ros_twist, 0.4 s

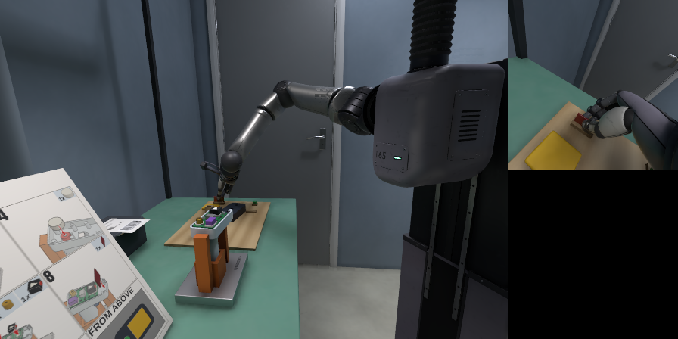R 432 -493 37, 38 -17 -91, -40 -92 0, 0, tips 12 34 104, 20 45 105, 5 45 104, -8 34 53. Base. Camera 499 407 329, -22 -95 -21, -97 23 -4

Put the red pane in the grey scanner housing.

twist: {linear: {x: 0.001, y: -0.002, z: 0.017}, angular: {x: 0.00, y: 0.00, z: 0.00}}
gripper: {position: 0.000}
thumb: {thumb_x: 0.000, thumb_y: 0.000, thumb_z: 0.000}
index: {index_x: 0.000, index_y: 0.000, index_z: 0.000}
middle: {middle_x: 0.000, middle_y: 0.000, middle_z: 0.000}
ring: {ring_x: 0.000, ring_y: 0.000, ring_z: -0.003}
cmd_vel: {linear: {x: 0.000, y: 0.000}, angular: {z: 0.000}}
